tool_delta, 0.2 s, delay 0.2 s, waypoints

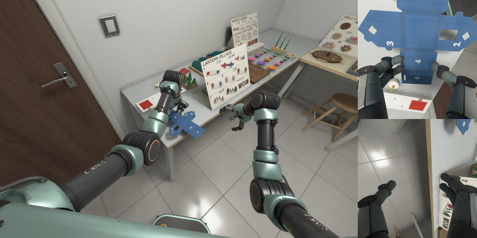R 261 559 461, -24 90 37, -48 -44 76, 93, tips 0 -54 146, 12 56 147, -12 56 147. L -24 577 507, 0 100 0, -64 -1 -77, 56, tips 0 36 142, 12 -37 143, -12 -37 143. Base. Camera 645, 0 77 64, 100 0 0

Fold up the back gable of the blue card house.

R523530526498517531486t500508500i500491501m500491501 L501492498500500536484t500492499i500505499m500505499 B500500500
